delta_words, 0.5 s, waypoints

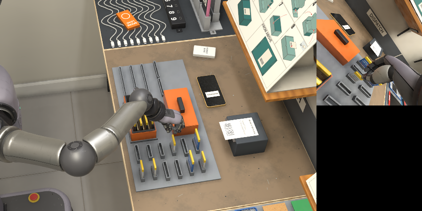R 79 1317 1038, 2 100 0, 98 -2 19, 7, tips 13 32 105, 18 52 105, 4 52 106, -9 32 49. Base. Camera 1433, 2 76 65, 100 -3 0

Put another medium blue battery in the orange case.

R right 66 down 10 near 76 tipleft 1 close 1t501500500i502500500m500500500r500500500 B500499500
